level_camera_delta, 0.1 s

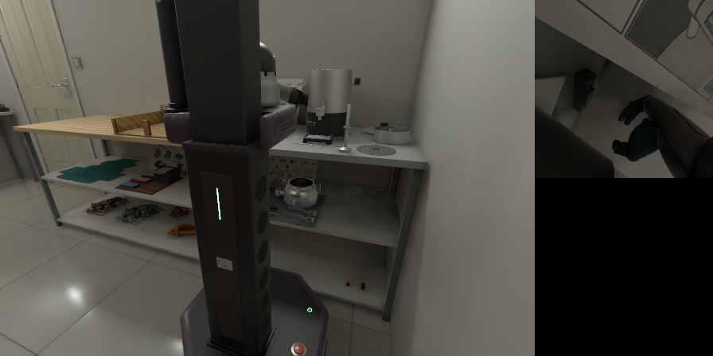R 309 149 1442, 98 19 2, -5 14 99, 36, tips 15 22 125, 23 72 126, 6 73 125, -10 40 66, -21 39 60. Base. Camera 1044, -1 37 93, 100 2 0

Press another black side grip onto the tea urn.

R496522503512499514501t500500500i500501500m500499500l500500499
